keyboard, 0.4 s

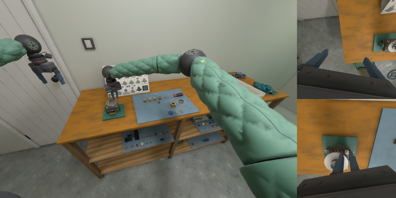R -258 485 616, 0 100 0, 87 0 49, 17. L -597 312 553, 0 100 0, 100 0 -7, 110. Camera 1461, 0 63 78, 100 -1 0

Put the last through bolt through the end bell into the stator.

R> d35 r7 w12
